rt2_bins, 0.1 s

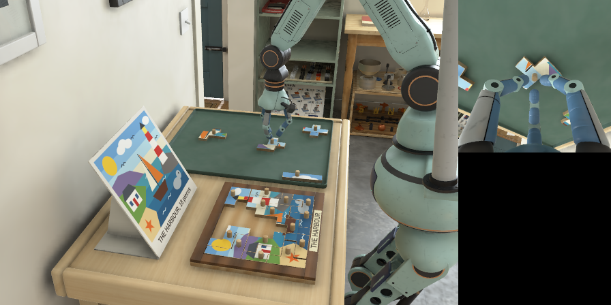R 403 -36 53, 0 0 -100, 92 38 0, 22, tips 0 -19 146, 16 10 146, -17 9 146. Base. Camera 8 1284 729, 33 -81 -48, -93 -38 -1

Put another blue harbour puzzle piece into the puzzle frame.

0 128 128 123 128 128 127 214 128 128 128 128 128 128 128 128 128 128 128 128
